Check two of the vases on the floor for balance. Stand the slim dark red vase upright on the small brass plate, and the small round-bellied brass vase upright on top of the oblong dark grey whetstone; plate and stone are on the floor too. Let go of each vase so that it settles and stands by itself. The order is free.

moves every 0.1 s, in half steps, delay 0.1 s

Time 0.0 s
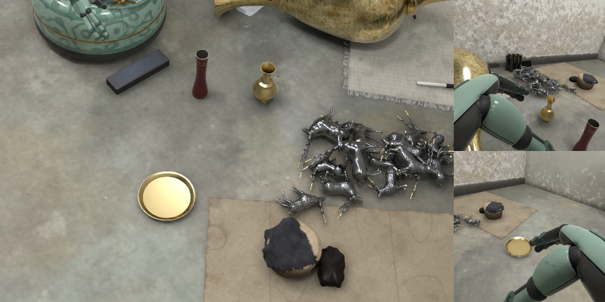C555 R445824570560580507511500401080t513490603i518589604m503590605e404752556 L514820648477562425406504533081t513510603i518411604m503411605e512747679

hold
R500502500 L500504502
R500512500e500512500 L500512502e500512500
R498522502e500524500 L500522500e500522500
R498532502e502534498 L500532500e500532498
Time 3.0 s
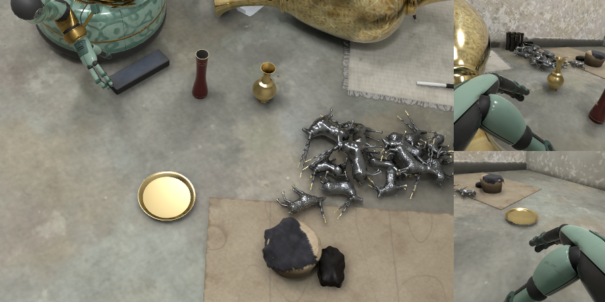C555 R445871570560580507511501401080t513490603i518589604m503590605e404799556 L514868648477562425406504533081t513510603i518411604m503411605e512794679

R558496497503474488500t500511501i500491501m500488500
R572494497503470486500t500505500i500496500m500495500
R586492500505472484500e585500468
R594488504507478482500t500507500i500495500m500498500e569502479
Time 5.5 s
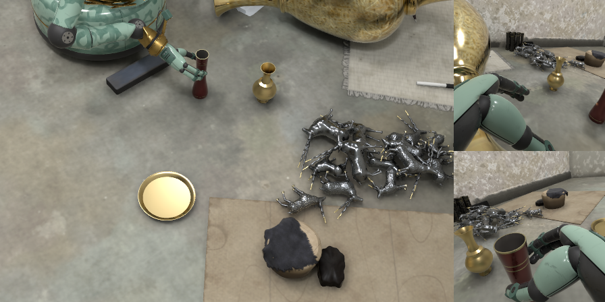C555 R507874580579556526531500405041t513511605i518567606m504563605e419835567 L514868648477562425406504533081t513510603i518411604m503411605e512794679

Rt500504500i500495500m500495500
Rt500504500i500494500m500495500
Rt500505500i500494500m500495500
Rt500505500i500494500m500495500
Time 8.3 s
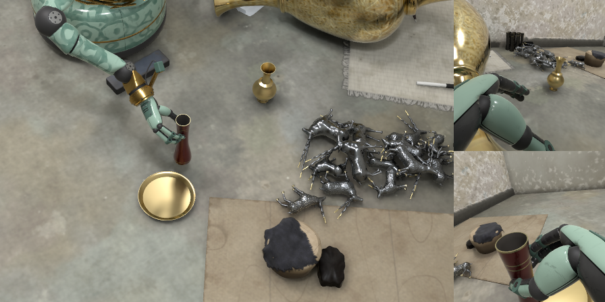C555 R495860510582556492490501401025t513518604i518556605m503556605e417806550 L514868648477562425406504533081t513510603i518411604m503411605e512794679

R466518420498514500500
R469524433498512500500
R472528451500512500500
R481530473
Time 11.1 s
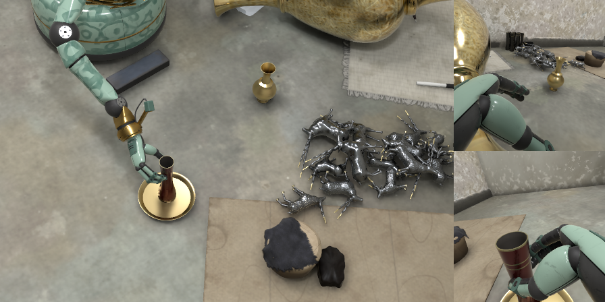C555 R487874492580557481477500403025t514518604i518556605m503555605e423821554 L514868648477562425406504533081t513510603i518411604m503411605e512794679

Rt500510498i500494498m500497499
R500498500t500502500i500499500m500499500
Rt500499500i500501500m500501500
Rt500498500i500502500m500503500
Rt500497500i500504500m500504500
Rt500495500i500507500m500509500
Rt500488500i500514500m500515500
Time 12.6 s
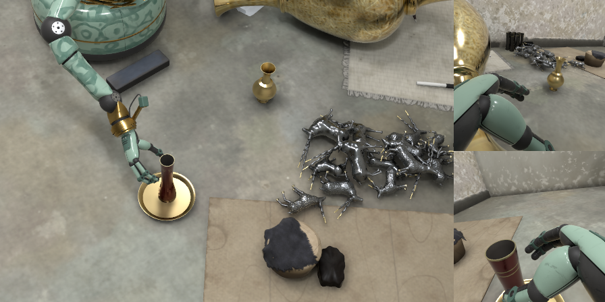C555 R482870493580557480476500403055t513505605i518573605m503573605e417816553 L514868648477562425406504533081t513510603i518411604m503411605e512794679

R470448547
R495446564
R522450579
R544466584500498498500
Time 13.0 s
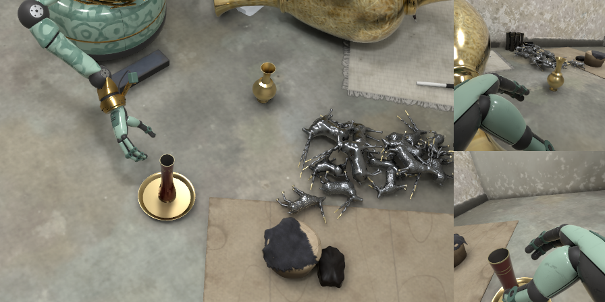C555 R476859504579558479474500403055t513505605i518573605m503573605e406806556 L514868648477562425406504533081t513510603i518411604m503411605e512794680

R562480581500494498500
R572490577500490498500
R576498575500486498500
R575504571500484500500
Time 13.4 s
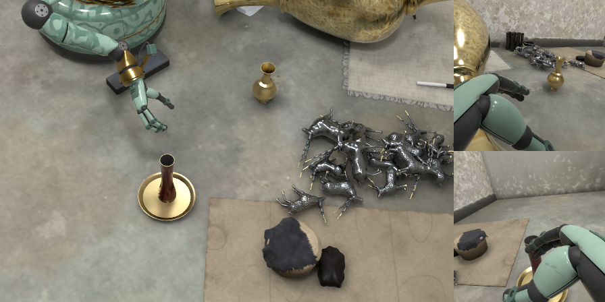C555 R489854522580557481477500403055t513505605i518573605m503573605e412804552 L514868648477562425406504533081t513510603i518411604m503411605e512794679

R573506565500482500500e641438467
R573508563500478500500e643446485
R577516566500472500500
R579520568500468500500
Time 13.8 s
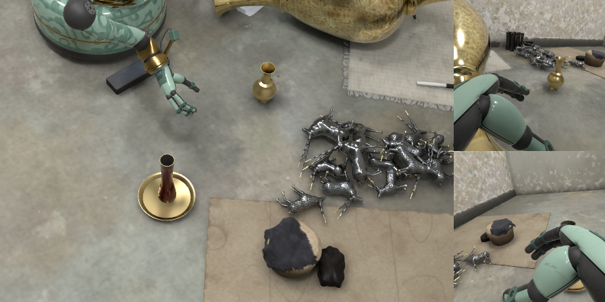C555 R505855537582557492490500400055t513505605i518573605m503573605e440793545 L514868648477562425406504533081t513510603i518411604m503411605e512794679

R577520568502466500500
R571522567502464500500
R567524565500464500500
R563524559500464500500
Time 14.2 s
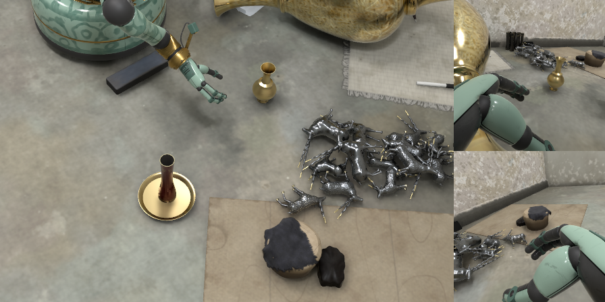C555 R522861552581557513515500401055t513505605i518573605m503573605e459794550 L514868648477562425406504533081t513510603i518411604m503411605e512794679

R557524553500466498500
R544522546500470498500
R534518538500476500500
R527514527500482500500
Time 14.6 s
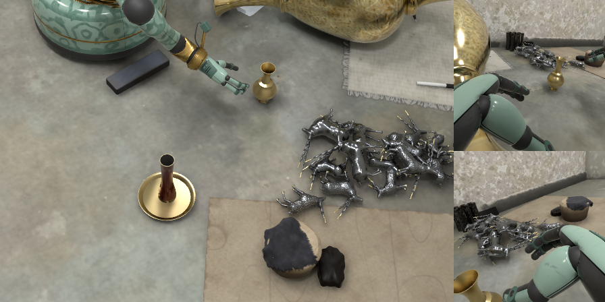C555 R534866565576556533539500408055t513505605i518573605m503573605e469798556 L514868648477562425406504533081t513510603i518411604m503411605e512794679

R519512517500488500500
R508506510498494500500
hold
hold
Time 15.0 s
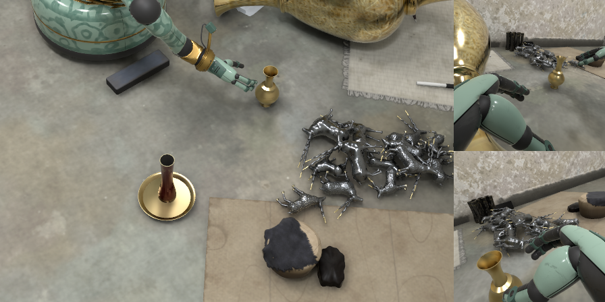C555 R539869570572556540548500412055t513505605i518573605m503573605e472800558 L514868648477562425406504533081t513510603i518411604m503411605e512794679

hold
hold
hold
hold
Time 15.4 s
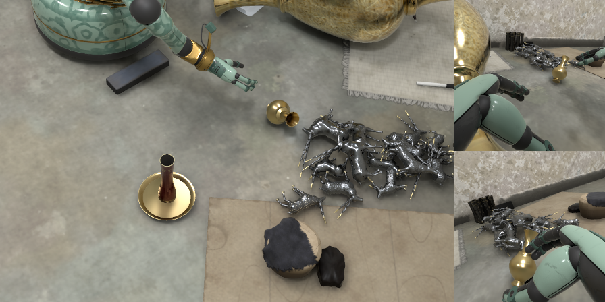C555 R539869570572556540548500412055t513505605i518573605m503573605e472800558 L514868648477562425406504533081t513510603i518411604m503411605e512794679

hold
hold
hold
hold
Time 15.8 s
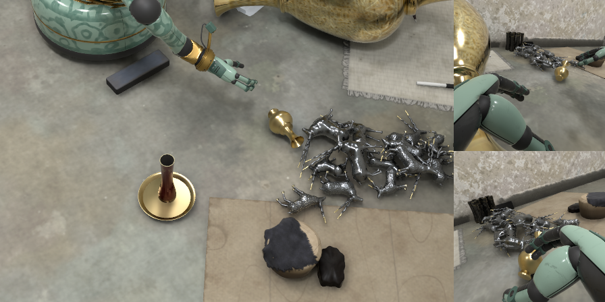C555 R539869569572556540548500412055t513505605i518573605m503573605e472800558 L514868648477562425406504533081t513510603i518411604m503411605e512794679

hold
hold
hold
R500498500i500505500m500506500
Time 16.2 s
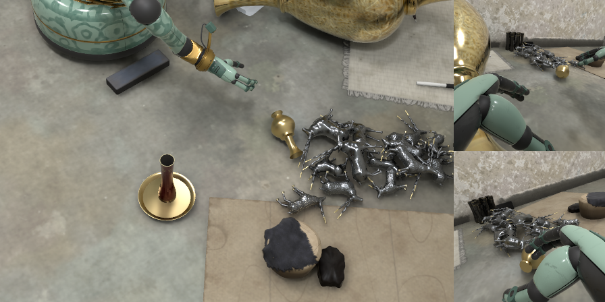C555 R539869569572556540548500412055t513505605i518573605m503573605e472800558 L514868648477562425406504533081t513510603i518411604m503411605e512794679

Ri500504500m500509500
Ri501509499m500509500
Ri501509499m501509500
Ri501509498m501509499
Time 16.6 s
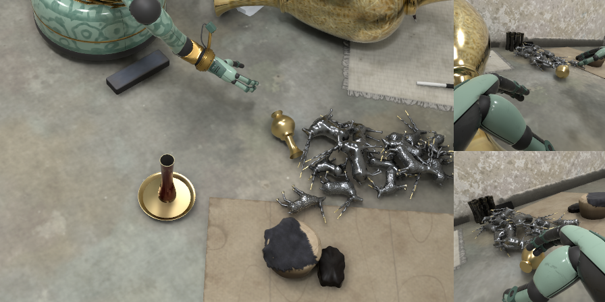C555 R539869569572556540548500412061t513505605i518578605m503581605e472800558 L514868648477562425406504533081t513510603i518411604m503411605e512794679

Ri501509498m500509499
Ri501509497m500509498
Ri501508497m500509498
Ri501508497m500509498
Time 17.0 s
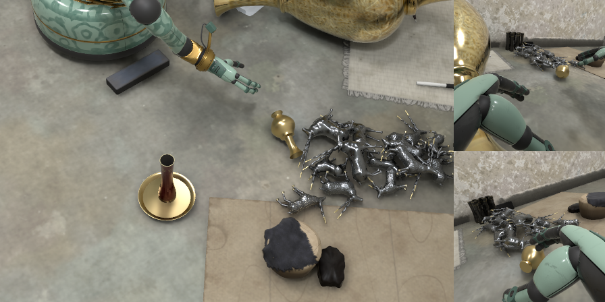C555 R539869569572556540548500412074t513505605i519592602m504593604e472800558 L514868648477562425406504533081t513510603i518411604m503411605e512794679

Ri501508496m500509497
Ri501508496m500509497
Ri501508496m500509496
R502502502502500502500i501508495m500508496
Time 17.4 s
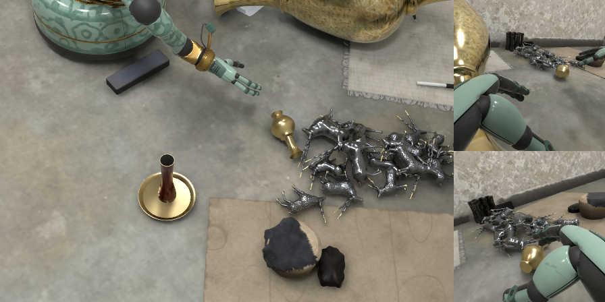C555 R539869569572556540548500412080t513505605i521602598m504605601e472800558 L514868648477562425406504533081t513510603i518411604m503411605e512794679

R515512511506500504500m500508496
R527522523512500505500i500503498m500508495
R537528530516500509500m500507496
R542532534519500511500m500506497
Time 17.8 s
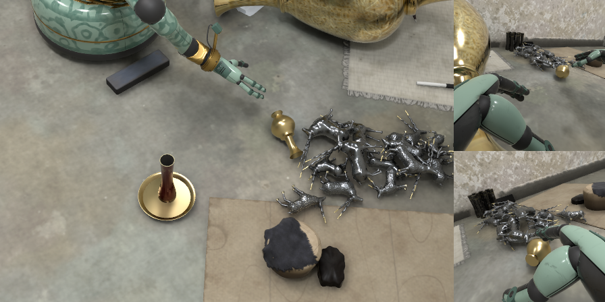C555 R543873573570556544548508413080t513505605i521607595m504615595e474802561 L514868648477562425406504533081t513510603i518411604m503411605e512794679

R542532536519500511500i500503498m500504498
R540530534518500509500i500503498m500504498
R535528530516500509500i500503497m500504497
R531528527512500507500i500503497m500504497
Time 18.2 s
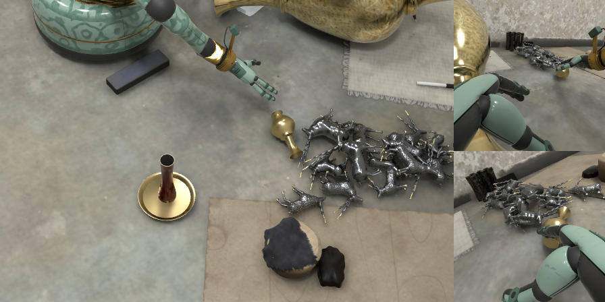C555 R552880581566554552547524415080t513505605i521610592m504621592e480808568 L514868648477562425406504533081t513510603i518411604m503411605e512794679

R529524521512500505500m500504497
R527522517510500506500i501504496
R525518511508498506500i501504496m500503498
R520514505508498504500i501504496m500503498
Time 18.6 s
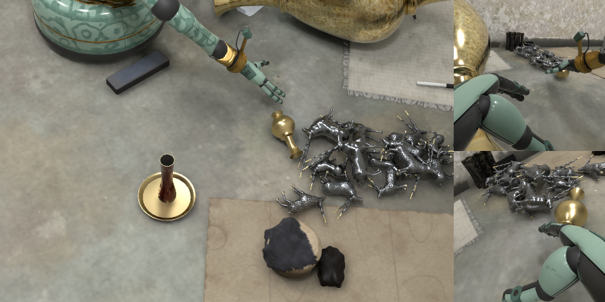C555 R559886585563553557546534418080t513505605i522614588m504626589e482816576 L514868648477562425406504533081t513510603i518411604m503411605e512794679

R514510503506500502500i501505495m500503497
R506512496502502502500i500504495
R500508492500502502500m500503497
Rm500503497
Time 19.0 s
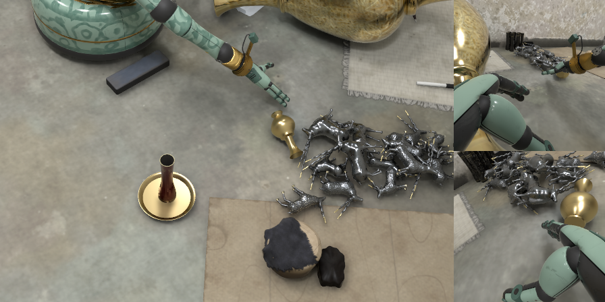C555 R562889585561552559546538420080t513505605i522619583m504627588e481824583 L514868648477562425406504533081t513510603i518411604m503411605e512794679

R498498500i500501499m500503497
hold
Rm500501499
Rm500499500
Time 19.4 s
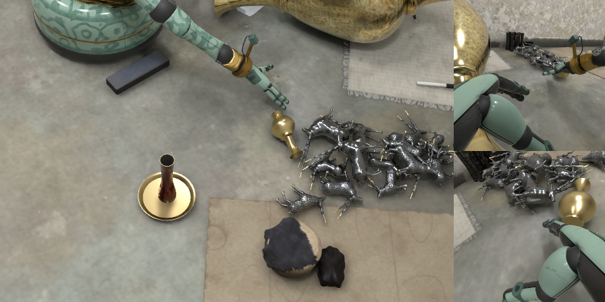C555 R562889585561552559545538420080t513505605i522621581m504630584e481825584 L514868648477562425406504533081t513510603i518411604m503411605e512794679

R498498492502504500500m500499501
R495500482502508502500
R493504482502506502500m500499501
R494502490
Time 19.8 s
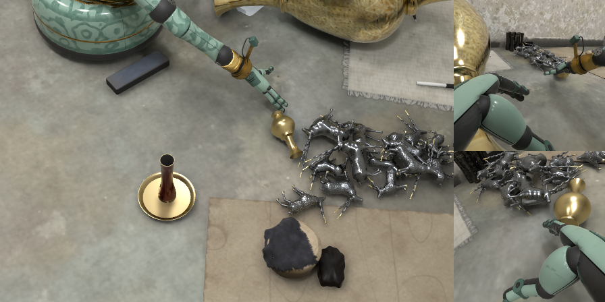C555 R561889582563552558542540418080t513505605i522621581m504630585e480825584 L514868648477562425406504533081t513510603i518411604m503411605e512794679

R494496498500502500500
R488494497
R482494493500504500500
R482494491500504502500
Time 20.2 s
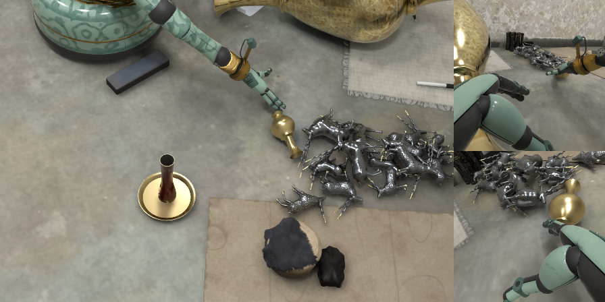C555 R559889581564552557541540418080t513505605i522621581m504629586e480824581 L514868648477562425406504533081t513510603i518411604m503411605e512794679

R481496489500504502500
R481498489e504482490
R484496491500502502500m500500501e504484492
R484496493500504502500m500499501
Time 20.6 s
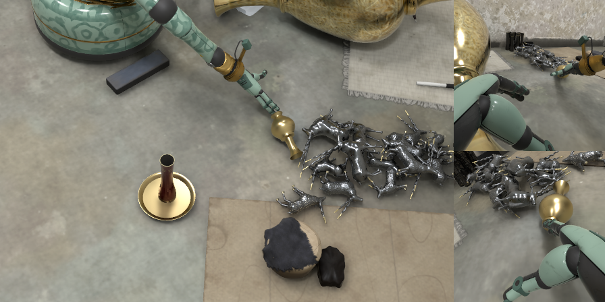C555 R556889578565552556538541417080t513505605i522621581m504628586e481818576 L514868648477562425406504533081t513510603i518411604m503411605e512794679

R484498491m500501500
R486498491500504502500
R483498489500504502500m500502498
R483498489500504500500m500502497
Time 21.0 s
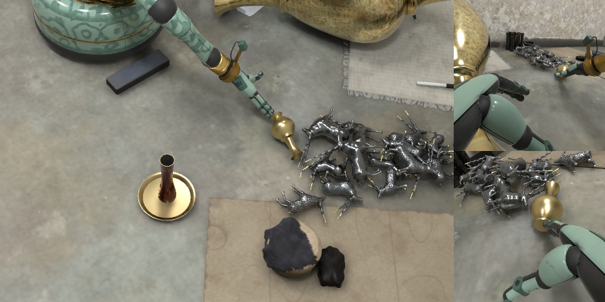C555 R552889576566553553535542416080t513505605i522621581m504628587e481815574 L514868648477562425406504533081t513510603i518411604m503411605e512794679

R490498494500502500500
Rm500500499
Rm500499501
hold
R500498502498498500500
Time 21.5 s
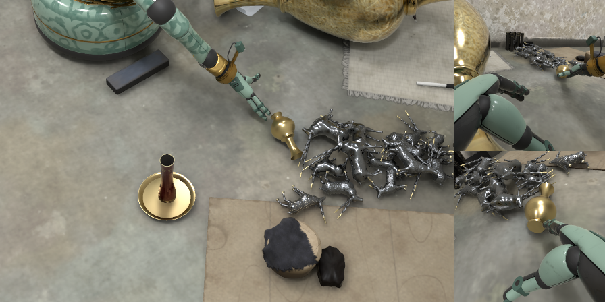C555 R551889575567553553534542416080t513505605i522621581m504629585e480814572 L514868648477562425406504533081t513510603i518411604m503411605e512794679

R496490502490492502500
R492484502482486505500
R494482500476482505500
R498484496474480505500
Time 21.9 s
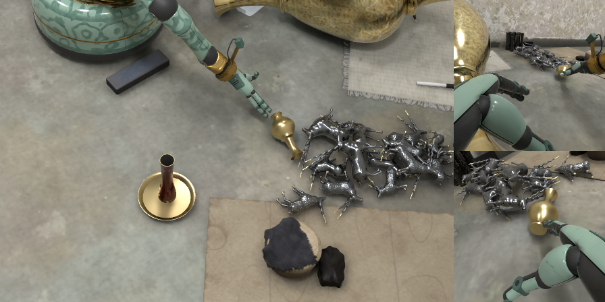C555 R549887575561559552539535415080t513505605i522621581m504628586e481810572 L514868648477562425406504533081t513510603i518411604m503411605e512794679

R502486494474480507500
R506488490472480507500
R507492488472480505500
R511496485474480505500
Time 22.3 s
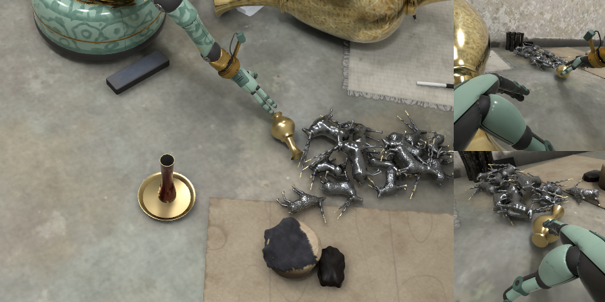C555 R550884573550572547551519416080t513505605i522621581m504628586e484805573 L514868648477562425406504533081t513510603i518411604m503411605e512794679

R513502485474480505500
R511506483474482505500
R511508483474482505500
R511510483474482505500
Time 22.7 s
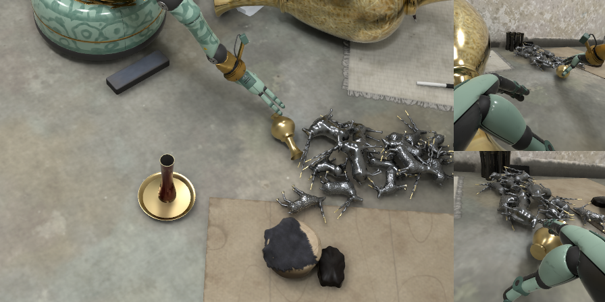C555 R552886569540583539563506422080t513505605i522621581m504628586e486806576 L514868648477562425406504533081t513510603i518411604m503411605e512794679

R509514486478484505500
R507514488482486505500
R504512492484490503500
R502510496488492501500
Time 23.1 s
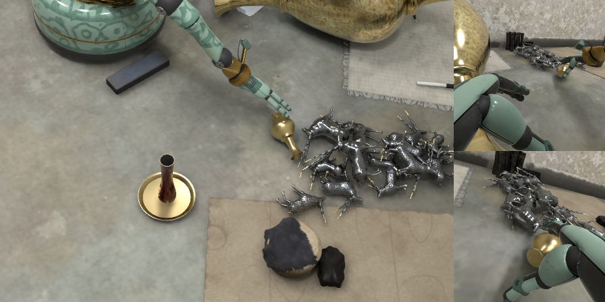C555 R554889566532590530572497430080t513505605i522621581m504628586e485813579 L514868648477562425406504533081t513510603i518411604m503411605e512794679

R502510502
R498512498498500502500
R496506496
hold
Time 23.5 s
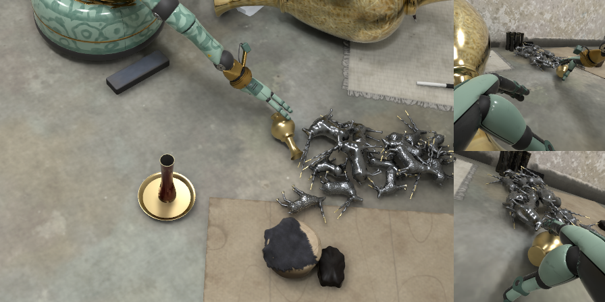C555 R555892565530591527574495433080t513505605i522621581m504629586e482820581 L514868648477562425406504533081t513510603i518411604m503411605e512794679

Rm499500500
Rm498500500
Rm497499501
Rm496499502
R496500500m496498503
R494502500502502502500m497498502
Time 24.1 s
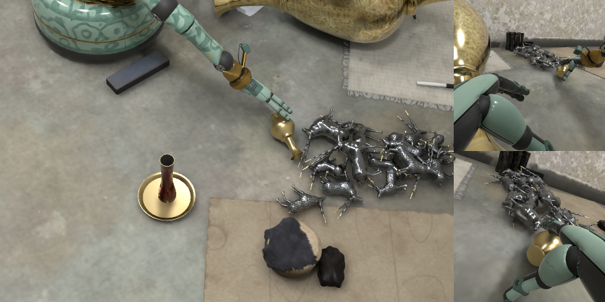C555 R555892565531591527574495433080t513505605i522621581m503629586e482821582 L514868648477562425406504533081t513510603i518411604m503411605e512794679

R492502504m497500499
R486500503m496502497
R478500493502504502500m495502497
R471498487502506502500m496499501
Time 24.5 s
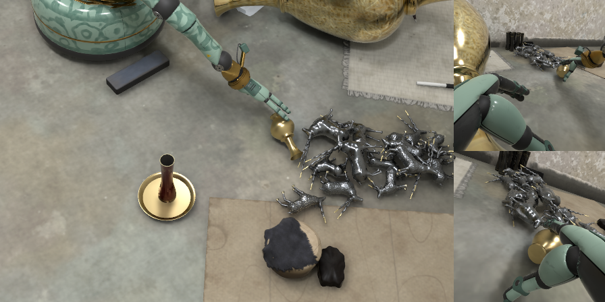C555 R554892565531591527574495432080t513505605i522621581m503631583e483819581 L514868648477562425406504533081t513510603i518411604m503411605e512794679

R469498487502506504500m496497503e514466495
R469498485502506504500m497494507
R471500485502506504500m498494507
R473500489502506504500m501495506
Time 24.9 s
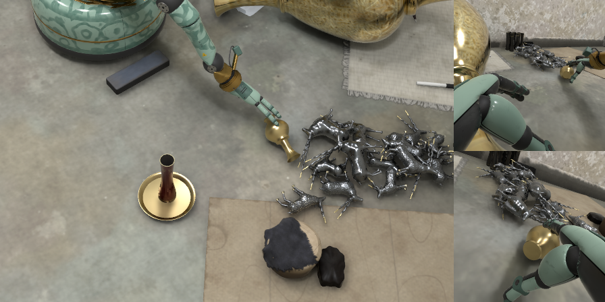C555 R548892561531592526570496429080t513505605i522621581m501631583e485811579 L514868648477562425406504533081t513510603i518411604m503411605e512794679

R475496489502506504500m502495506
R480486491502506502500m504496505
R486484493m504496504
R494490498m501501499
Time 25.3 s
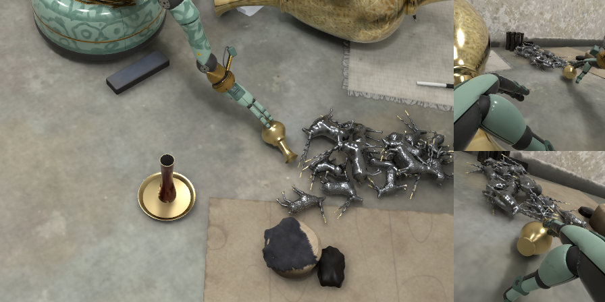C555 R542890558531592525567498426080t513505605i522621581m505626589e486806577 L514868648477562425406504533081t513510603i518411604m503411605e512794679

R498496500500500500500m499503497
Rm498503496
hold
Rm499501499
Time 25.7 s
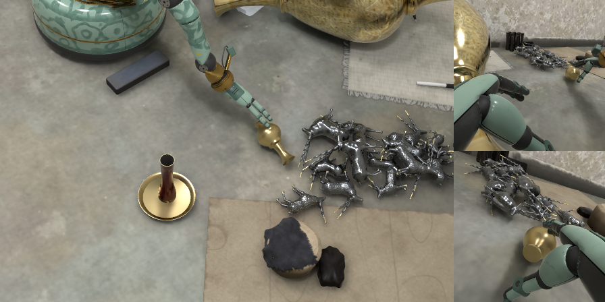C555 R542890558531592525567498426080t513506605i522621581m504628587e486805577 L514868648477562425406504533081t513510603i518411604m503411605e512794679

hold
hold
hold
hold
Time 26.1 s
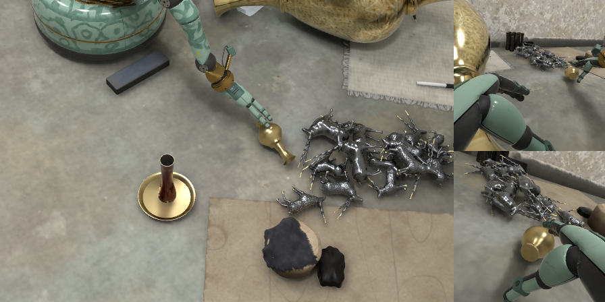C555 R542890558531592525567498426080t513505605i522621581m504629586e486805577 L514868648477562425406504533081t513510603i518411604m503411605e512794679

hold
hold
R506492506500500496500
R516486509498498494500
R529492517498492496500
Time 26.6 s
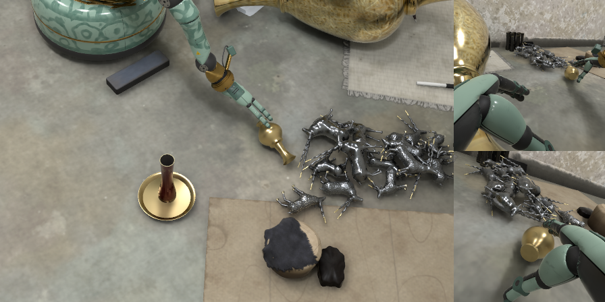C555 R542889558532591525567497426080t513505605i522621581m504629586e487805577 L514868648477562425406504533081t513510603i518411604m503411605e512794679

R535504524500490498500
R527514521500494500500
R513520511500496502500
R500520502502498502500
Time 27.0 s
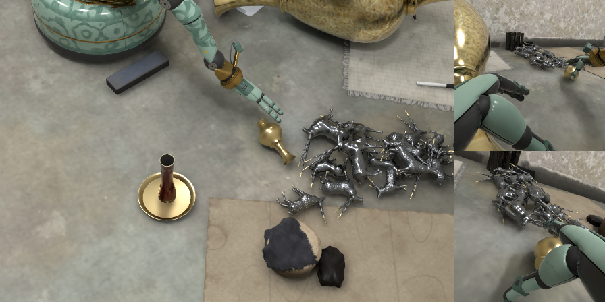C555 R549890562532591526571496429080t513505605i522621581m504629586e486809579 L514868648477562425406504533081t513510603i518411604m503411605e512794679

R492514494502502502500
R490504492
R488498495500504500500
R482494491m499501499
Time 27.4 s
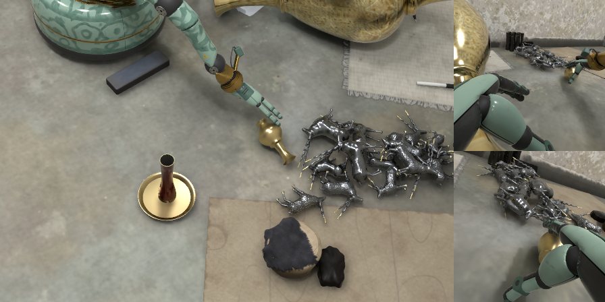C555 R548893562530591527571498429080t513505605i522621581m504629586e484814578 L514868648477562425406504533081t513510603i518411604m503411605e512794679

R475492487500506502500m497502497
R471492481500508502500m496502496
R469494477500510502500m495502496
R469496473502510502500m496499501
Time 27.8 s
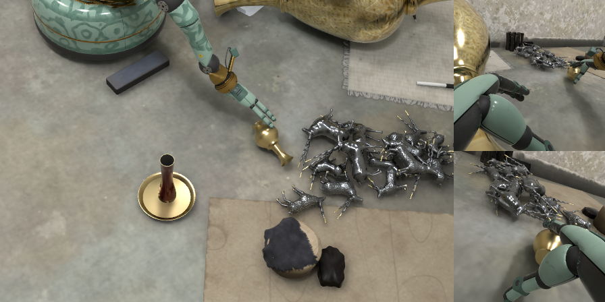C555 R543892559531592526568498426080t513505605i522621581m503631582e485809577 L514868648477562425406504533081t513510603i518411604m503411605e512794679

R469498473502510502500m499496505
R471500473500510502500m502497505
R473502473500510502500m505497504
R479488477502508502500m507496504
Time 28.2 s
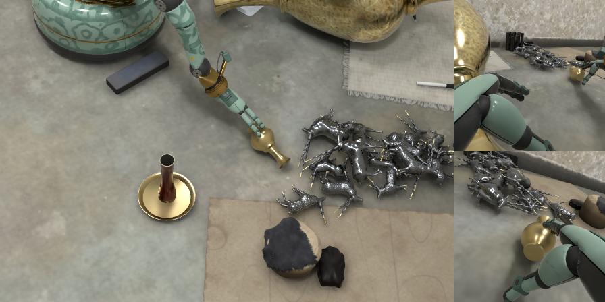C555 R537892552532592524561499421080t513505605i522621581m501630584e484806574 L514868648477562425406504533081t513510603i518411604m503411605e512794679

R485474483500506500500m503498502
R492480492m499500500
Rm497502498
R500498500
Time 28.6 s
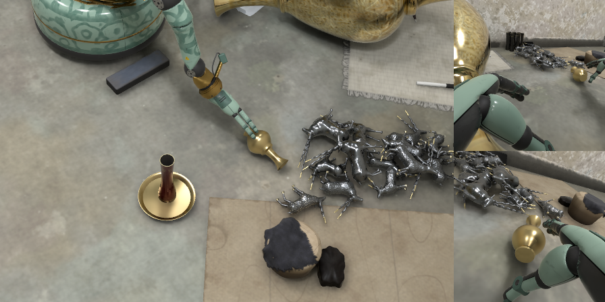C555 R533889549533592523558500418080t513505605i522621581m506628587e484801571 L514868648477562425406504533081t513510603i518411604m503411605e512794679

hold
hold
hold
hold
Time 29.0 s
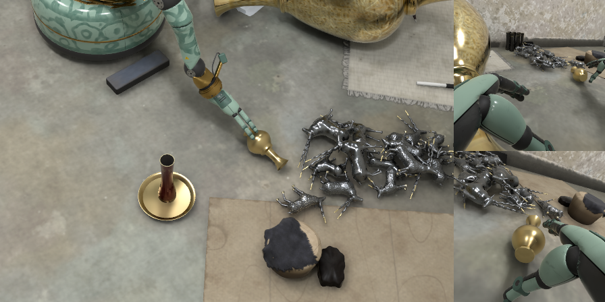C555 R533889549533592523558500418080t513505605i522621581m504629586e484801571 L514868648477562425406504533081t513510603i518411604m503411605e512794679

hold
R510496510498496498500
R521496521498492496500
R530498535498488498500
